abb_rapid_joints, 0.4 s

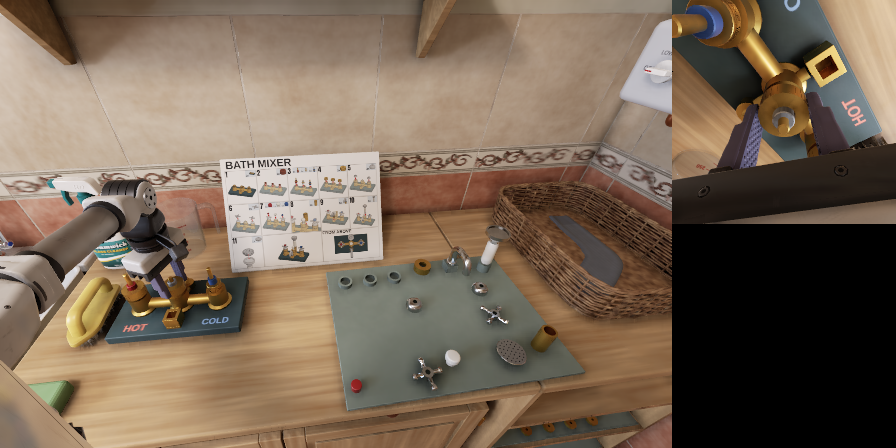R joints -106 105 102 77 73 82 -71, 464 562 974, 0 0 -100, -98 -21 0, 41. Torso joints 668. Base. Head 28 37. Camera 247 40 1473, 70 37 -61, 47 -88 0
MoveAbsJ [-106.1,105.0,101.7,77.2,72.6,82.3,-70.6], vmax, fine, tool0;
g_MoveTo 41.4;
Set_torso [668.2];
Set_base [0.0,0.0,0.0];
Set_head [27.9,37.3];

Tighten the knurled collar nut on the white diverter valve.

MoveAbsJ [-106.6,102.5,98.3,77.4,76.4,84.7,-17.8], vmax, fine, tool0;
g_MoveTo 31.8;
Set_base [-0.1,0.0,0.0];
